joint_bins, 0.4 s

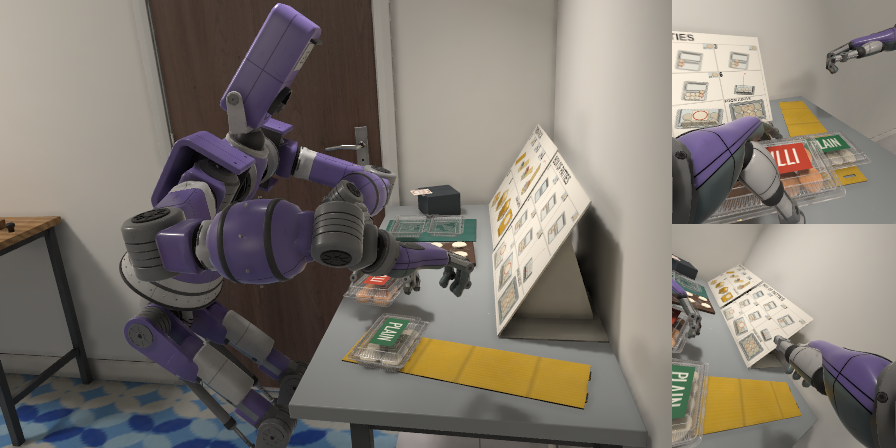R joints 89 87 -51 83 129 -56 -52, 526 -444 159, 24 19 -95, 76 57 31, 0, tips 64 96 80, 23 80 105, 4 84 111, -13 78 106. L joints 101 12 -85 119 28 -71 107, 410 -196 73, -9 -56 -82, -98 21 -4, 96, tips 11 6 124, 23 -111 120, 2 -107 122, -13 -121 113. Torso joints 331. Base. Camera 544 -1234 545, -19 94 -30, 98 17 -9

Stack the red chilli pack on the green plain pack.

128 128 128 128 128 128 128 0 128 128 128 128 128 128 128 128 128 128 128 128 134 78 128 63 137 147 113 227 128 128 128 128 128 128 128 128 128 128 128 128 127 128 128 128
